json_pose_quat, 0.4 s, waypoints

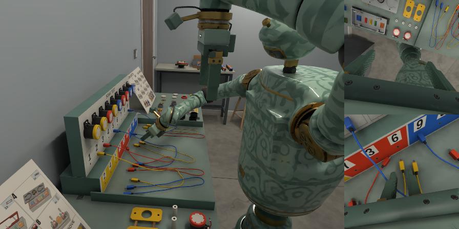R 554 -323 67, 65 -27 -71, -38 -92 0, 21. L 348 220 491, 0 0 -100, 0 -100 0, 110. Base. Camera 432 711 620, -1 -93 -38, -100 0 4
{"right": {"position": [0.554, -0.323, 0.067], "rotation": [0.075, 0.907, -0.179, 0.374], "gripper": 0.021}, "left": {"position": [0.348, 0.220, 0.491], "rotation": [0.001, 1.000, 0.002, 0.000], "gripper": 0.110}, "base": [0.000, 0.000, 0.000]}

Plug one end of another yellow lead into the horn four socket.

{"right": {"position": [0.596, -0.340, 0.022], "rotation": [0.076, 0.905, -0.180, 0.377]}}
